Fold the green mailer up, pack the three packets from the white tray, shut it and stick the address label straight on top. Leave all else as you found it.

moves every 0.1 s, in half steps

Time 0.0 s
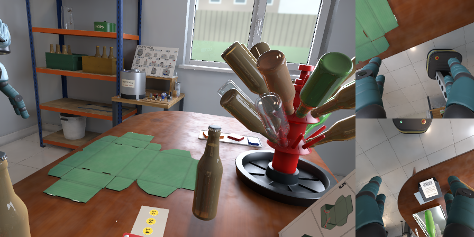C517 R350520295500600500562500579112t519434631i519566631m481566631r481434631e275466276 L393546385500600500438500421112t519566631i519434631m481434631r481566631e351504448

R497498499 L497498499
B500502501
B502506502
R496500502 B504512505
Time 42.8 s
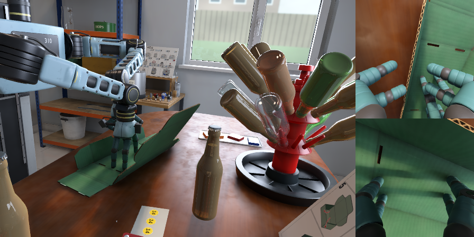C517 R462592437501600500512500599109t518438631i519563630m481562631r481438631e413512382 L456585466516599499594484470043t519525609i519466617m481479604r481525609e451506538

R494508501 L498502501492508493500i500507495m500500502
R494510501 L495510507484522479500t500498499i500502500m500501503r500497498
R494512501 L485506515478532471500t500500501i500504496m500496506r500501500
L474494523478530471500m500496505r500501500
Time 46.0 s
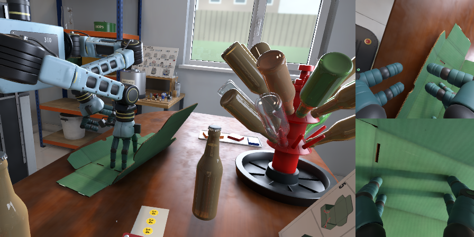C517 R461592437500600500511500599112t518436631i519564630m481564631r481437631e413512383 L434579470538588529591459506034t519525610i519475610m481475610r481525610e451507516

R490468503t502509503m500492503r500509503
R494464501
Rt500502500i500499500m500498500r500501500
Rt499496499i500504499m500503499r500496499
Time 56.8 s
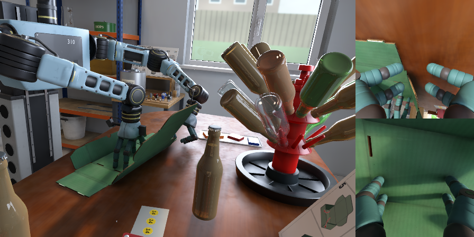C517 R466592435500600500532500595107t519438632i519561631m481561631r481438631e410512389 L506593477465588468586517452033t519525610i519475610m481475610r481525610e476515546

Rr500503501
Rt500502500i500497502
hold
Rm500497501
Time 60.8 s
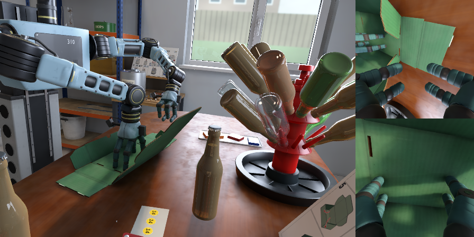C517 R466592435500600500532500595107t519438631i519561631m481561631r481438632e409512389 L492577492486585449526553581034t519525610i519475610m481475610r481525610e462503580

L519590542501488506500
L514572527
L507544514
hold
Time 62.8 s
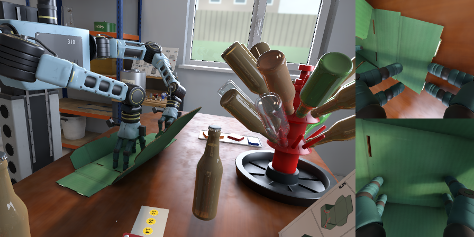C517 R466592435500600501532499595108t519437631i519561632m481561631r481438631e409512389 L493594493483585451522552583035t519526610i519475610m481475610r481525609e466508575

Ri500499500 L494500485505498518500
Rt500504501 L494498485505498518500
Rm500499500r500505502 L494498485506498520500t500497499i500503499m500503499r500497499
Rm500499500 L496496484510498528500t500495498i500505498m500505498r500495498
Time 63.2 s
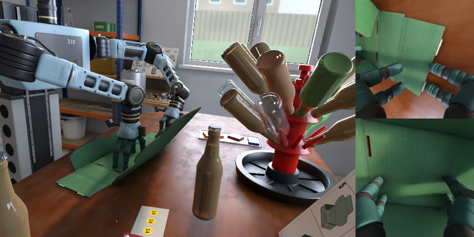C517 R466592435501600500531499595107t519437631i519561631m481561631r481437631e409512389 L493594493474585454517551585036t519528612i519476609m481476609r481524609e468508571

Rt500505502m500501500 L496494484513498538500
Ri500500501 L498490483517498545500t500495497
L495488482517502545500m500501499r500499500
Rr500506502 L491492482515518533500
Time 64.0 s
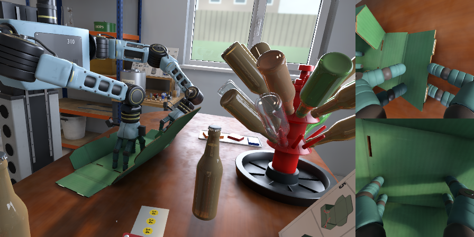C517 R466592434500600500531500595107t519438631i519561631m481561631r481438631e409512389 L490592492443580481530542586030t519525609i519479608m481480608r481521608e475511551

Rt500505501 L483500489504564498500m500497501r500501500
L481500490504564498500t500500501i500498501
L483500493500560496500i500498501m500498501
L486494503483544484500t500500501r500499500
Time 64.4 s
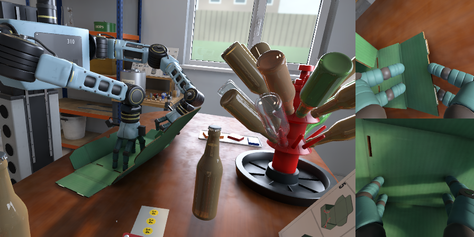C517 R466592434500600500531500595107t519438631i519562631m481562631r481438631e409512389 L488592492441581502557540571032t519526610i519477609m481477609r481525609e477511542

L488488511462524470500
L489484510447508462500m500499500
L488482499441494461500i500499500
L488476477455474469500t500499499i500501500m500501500r500498499
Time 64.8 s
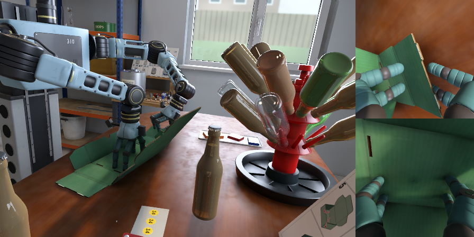C517 R466592434501600500531500595107t519438631i519562631m481562631r481438631e409512389 L486590492458589481569545557033t519526611i519476609m481476609r481524609e474507557

Rr500505501 L484472456468452483500i500499500m500499501r500501500
L486466447481436494500
L488462447488430502500r500501500
L489452454489442506500m500499500
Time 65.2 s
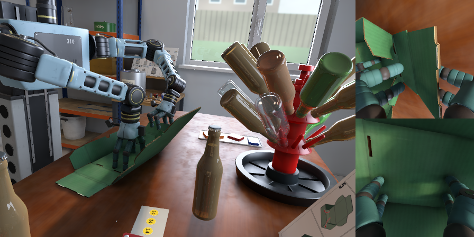C517 R466592434500600500531500595107t519438631i519562631m481562631r481438631e409512389 L485585484473587460549549572033t519525610i519476609m481476610r481526610e470505568

L486444455489462508500
L480440454486480507500e495480507
Rt500505502 L476438449486492507500
L473442444
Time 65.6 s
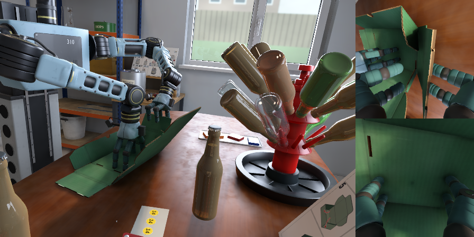C517 R466592434500600500531500595107t519438631i519562631m481562631r481438631e409512389 L482575476475583450538556574033t519525610i519476609m481475610r481526610e469502570

L470446439
L468456433
Rr500505502 L466464434r500499499
Rm500500499 L474478450
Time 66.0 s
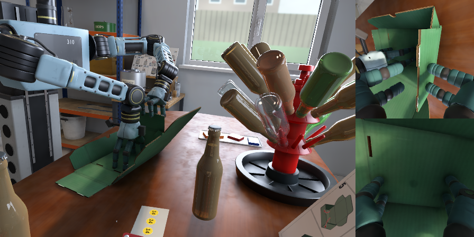C517 R466592434500600500532500595107t518438631i519562631m481562631r481439631e409512389 L476567466474582449538557573033t519525610i519476609m481475610r481525610e471499564

L485488472
hold
L499500498498500501500
hold
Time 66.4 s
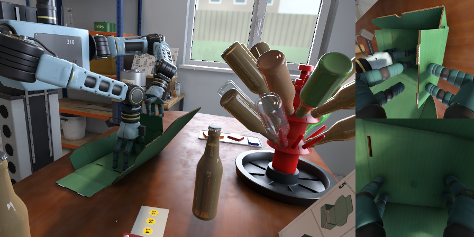C517 R466592434500600500531500595107t518438631i519562631m481562630r481439631e409512389 L475566464474582449538557573033t519525610i519476609m481475610r481525609e472498562

Rt500504502m500500501 Lt500499499
hold
Rt500504501r500504501
Lr500500501
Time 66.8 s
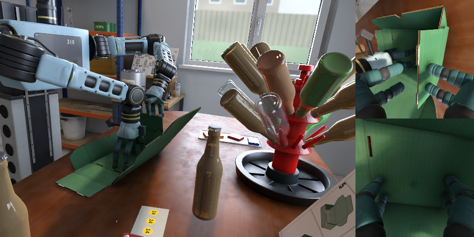C517 R466592434500600500532500595107t518438631i519562631m481562631r481439631e409512389 L475567464474582449537558573033t519524609i519476609m481475609r481525609e472498562

hold
L502502499
hold
Lt500501500
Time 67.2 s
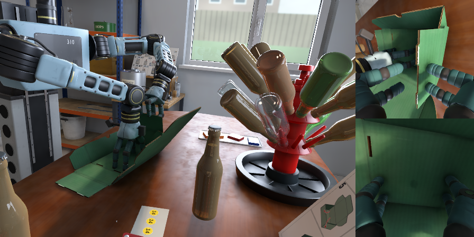C517 R466592434500600500532500595107t518438631i519562631m481562631r481439631e409512389 L475567464474582449537557573033t519524609i519476609m481475610r481525610e472498562

hold
Rr500504502
hold
L502494504511500494500t500510508i500490508m500490508r500511508
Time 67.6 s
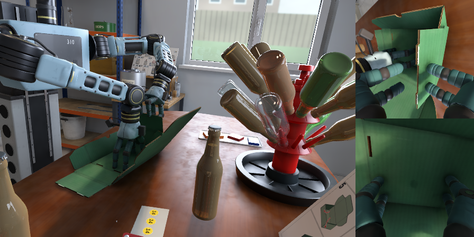C517 R466592434500600500532500595107t518438631i519562631m481562631r481438631e409512389 L475567464474582449537557573033t519525609i519475609m481475610r481525610e472498562

L508482511531500486500r500513509
L514470518549500477500r500514510
Rt501504501 L520464521561500470500r500510506
Rr500504501 L521460523564500467500t500502501r500502501
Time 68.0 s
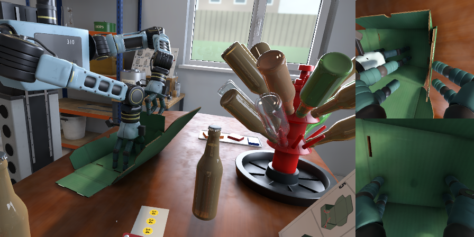C517 R466592434500600500531500595107t519438631i519562631m481562631r481438631e409512389 L477563467485595471543533584052t519534617i519466617m481466617r481540620e472490556

L522460525566500466500r500497498
Rm500499501 L519464519555498471500r500495497
L514476513537498481500
R496510502 L509496504t500499500
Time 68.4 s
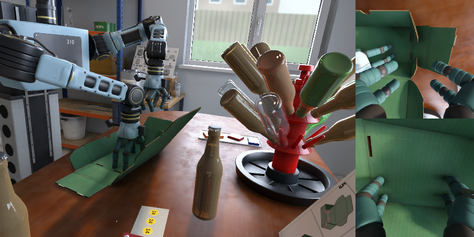C517 R466592434500600500531500595107t519439631i519562631m481562631r481439631e409512389 L480558471499600498545502589053t519535617i519466617m481466617r481535618e471480544

R496486502 L508520498
R487472489 L510536493
R469468466500496500500t500503501 L511544490
R460480458t499499500r500499500 L508544489e509514475
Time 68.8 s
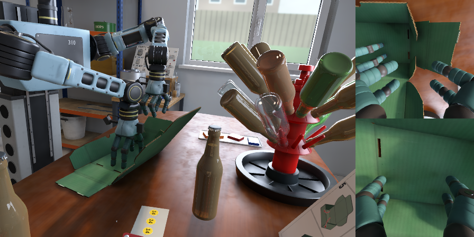C517 R463589432500600500531500595104t519442632i519562631m481561632r481442632e407510387 L483563470500600500545500589052t519534618i519466617m481466617r481535617e472481541

R467502467500496500500t499497499m500500499r500497499 L505546488
R483520484m500501499 L507546487
R495532494 L511548487
R497530499t500499500 L509540491
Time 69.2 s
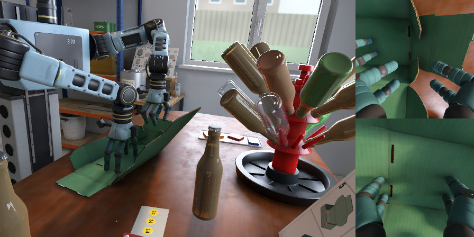C517 R460592428500600500530500596107t518439631i519562631m481562631r481439631e404510383 L484571468500600500545500589052t519534618i519466617m481466617r481535617e473484537

Rt500499500 L504524495
hold
hold
Ri500499500
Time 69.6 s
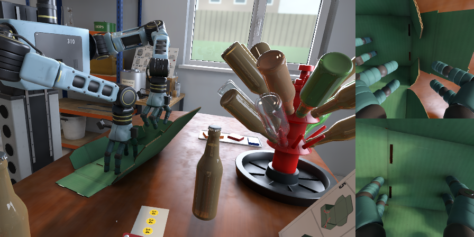C517 R460592429500600500530500596108t518438631i519562631m481562631r481438631e404511383 L485573467500600500545500589052t519534618i519466617m481466617r481535617e474485536

hold
L500500500
hold
L500506500
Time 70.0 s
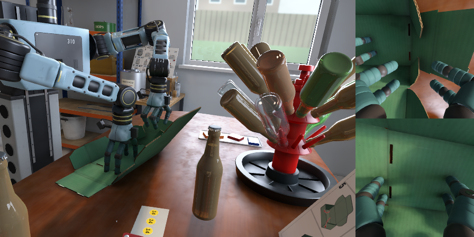C517 R460592429500600500530500595108t518438631i519562631m481562631r481438631e404511383 L485573467500600500545500589052t519534618i519466617m481466617r481535617e474485536

L497514499
L496522497
L495528498500502500500
Rt501500500 L495524498
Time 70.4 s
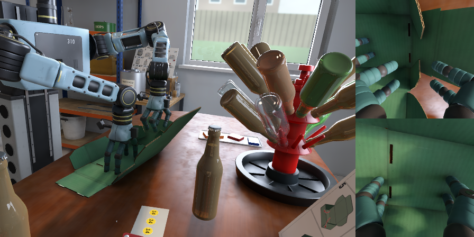C517 R460592429500600500530500595108t518438631i519562631m481562631r481438631e404511383 L484576467500600500545500589052t519534618i519466617m481466617r481535617e474487535

L496516497
hold
hold
hold
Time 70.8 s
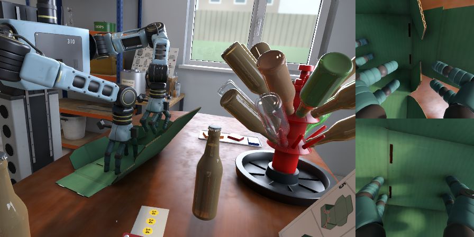C517 R461592429500600500530500596108t519438631i519562631m481562631r481438631e404511383 L484578467500600500546500589052t519534618i519466617m481466617r481535617e475488534

Ri500498500 L498500501
hold
Li500506504m500506504r500494504
Rm500500501
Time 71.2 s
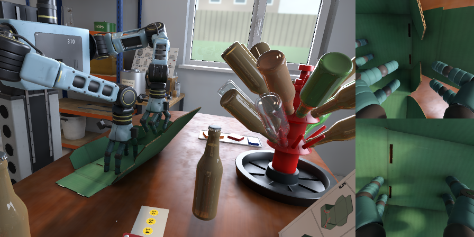C517 R461592429500600500530500596108t519438631i519562630m481562631r481438631e404511383 L484578467500600500546500589050t519534618i519468619m481467619r481533619e475488534

Ri500499501 Li500506504m500506504r500494504
Li500506504m500506504r500494504
Li500506504m500506504r500494504
Rt500500501 Li500507504m500507504r500493504
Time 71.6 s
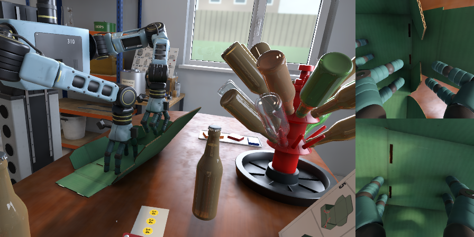C517 R460592429501600500530500596108t519438631i519562631m481562632r481438631e404511383 L484578467500600500546500589043t519534618i519474623m481474624r481526624e475488534

Li500507503m500507503r500493503
Ri500498501 Li500507503m500507503r500493503
R497510499t500501500r500501501 Li500507503m500507503r500493503
Li500507502m500507502r500493502
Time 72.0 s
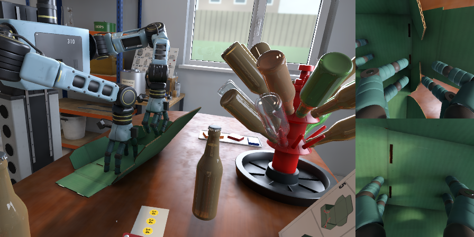C517 R460592429500600500530500596108t519438632i519562631m481562632r481438631e404511383 L484578467500600500546500589036t519534618i519482627m481482627r481519627e475488534

Rm500500499 Li500507502m500507502r500493502
Li500507502m500508502r500493502
Rr500501500 Li500508502m500508502r500492502
Lm500507501r500491500
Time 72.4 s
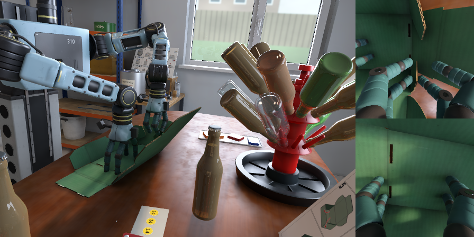C517 R461592429500600500530500596108t519438631i519562631m481562631r481438631e404511383 L484578467500600500546500589028t519534618i519490629m481490630r481511630e475488534

Rt499500500 Li500503502
Lr500495499
Rm500499500 Lm500504500r500492498
Lm500506499r500489497
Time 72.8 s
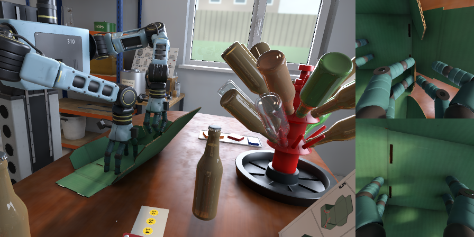C517 R460592429500600500530500595108t518438631i519562631m481562631r481438631e404511383 L484578467500600500546500589026t519534618i519492631m481491631r481507630e475488534

L498498501m500508498r500487496
Lm500510497r500486494
Rt500501500 Lm500513495r500485492
Rm500500501 L499500498m500515493r500487493
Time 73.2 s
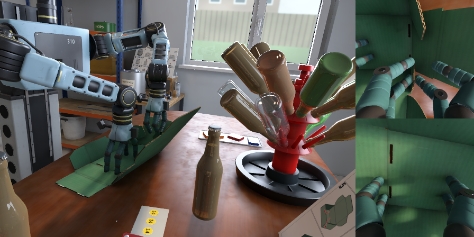C517 R460592429500600500530500595108t518438631i519562631m481562630r481438631e404511383 L484578467500600500546500589026t519534618i519492631m481491632r481505631e475487534

hold
L497500499
Rt501501500m500499501 L489504501
L479508504
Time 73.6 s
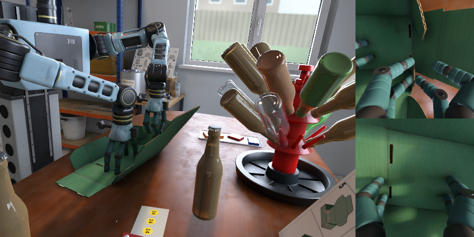C517 R460592429500600500530500595107t519439631i519562631m481562631r481438631e404511383 L483578467500600500546500589026t519534618i519492631m481492631r481506631e475487534

L471512506
L470516507
Rm500499500 L470520507
L471522509
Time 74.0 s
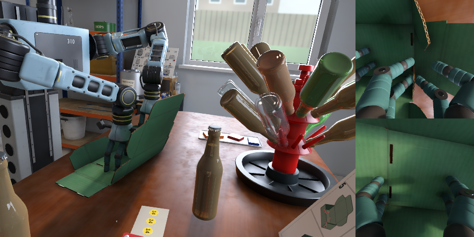C517 R460592429500600500530500596107t519439631i519562631m481562631r481438631e404511383 L479580468500600500546500589026t519534618i519492631m481492631r481506630e474487534

L472522510
Rt500500501 L474522511
L481516507
hold
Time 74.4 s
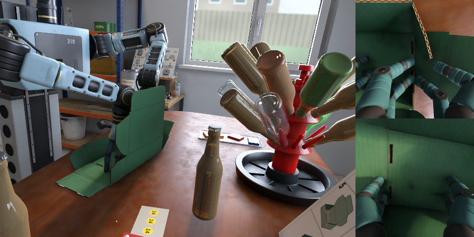C517 R460592429500600500529500596108t519438631i519562631m481562631r481438631e404511383 L475583470500600500546500589026t519534618i519492631m481492631r481506630e475488534

hold
hold
hold
Ri500497500r500502501 Lt500492508m500504497r500498497
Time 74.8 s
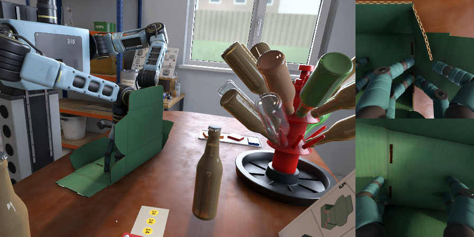C517 R460592429500600500529500596108t519438631i519562631m481562631r481438631e404511383 L475584470500600500546500589026t519534618i519492631m481492631r481506631e475488534

Lm500506496
Lt500491508r500499497
Lt500491507m500509495r500495496
Rt500501499 Lt500490506m500509495r500492495
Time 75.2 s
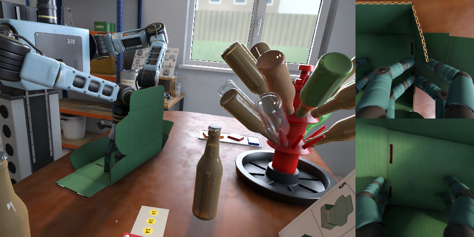C517 R460592429500600500529500596107t519438631i519561631m481562631r481438631e404511384 L475584470500600500546500589016t519523629i519492631m481493630r481508629e475488534

Ri500498501r500502500 Lt500488504m500510495r500488495
Lt500483500m500510496r500487495
Lt500486498m500511497r500488497
Rt499501501
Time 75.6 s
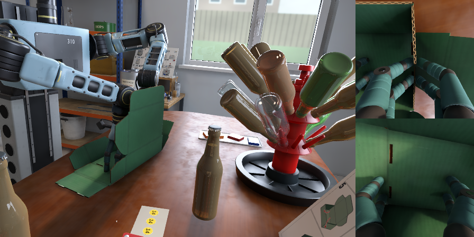C517 R460592429500600500529500596107t519438630i519562631m481562631r481438631e404511383 L475584470500600500546500589000t519508630i519491631m481493630r481507630e475488534

hold
Rr500502501 Lt500493498i500502499m500502499r500495498
Rm500498501 Lt500491497i500504499m500502498r500493496
Rt500501501 Lt499489496i500505498m500503496r500491494
